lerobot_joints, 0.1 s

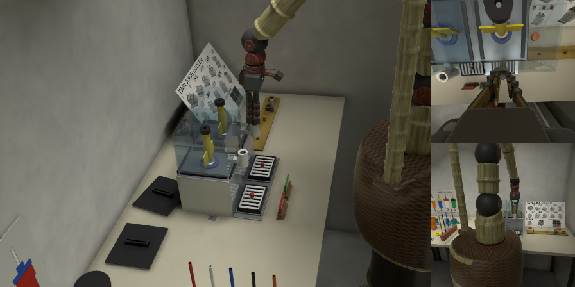R joints -28 6 36 98 1 37 -12, 494 253 238, 5 4 -100, 63 -77 0, 15. Torso joints 341. Base. Camera -666 1104 1164, 70 -42 -58, -57 -82 -10
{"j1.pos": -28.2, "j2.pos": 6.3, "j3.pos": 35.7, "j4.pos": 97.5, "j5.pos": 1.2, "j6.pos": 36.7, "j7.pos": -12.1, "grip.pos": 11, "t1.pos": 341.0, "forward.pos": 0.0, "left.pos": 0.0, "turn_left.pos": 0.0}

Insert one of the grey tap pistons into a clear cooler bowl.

{"j1.pos": -28.1, "j2.pos": 6.4, "j3.pos": 36.0, "j4.pos": 97.7, "j5.pos": 1.3, "j6.pos": 35.9, "j7.pos": -12.2, "grip.pos": 7, "t1.pos": 341.0, "forward.pos": 0.1, "left.pos": 0.1, "turn_left.pos": 0.0}
